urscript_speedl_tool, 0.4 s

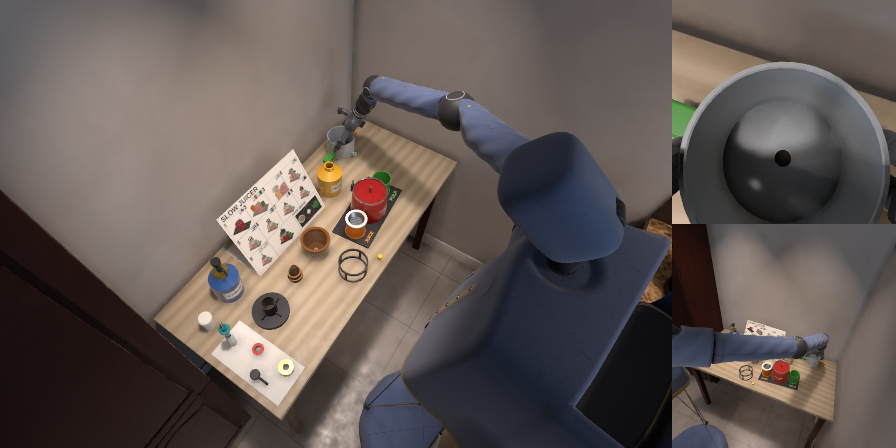R 20 1331 1381, -40 91 13, 32 0 95, 120, tips 0 -72 177, 15 70 178, -15 70 178. Base. Camera 1418, 0 83 56, 100 0 0

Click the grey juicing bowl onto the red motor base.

speedl(in_tool([0.038, -0.014, -0.153, 0.24, 0.00, -0.51]), a=5)
rq_move(80)
set_thumb([0.000, 0.000, 0.000])
set_index([0.000, 0.000, 0.000])
set_middle([0.000, 0.000, 0.000])
set_base([0.000, 0.000, 0.000])
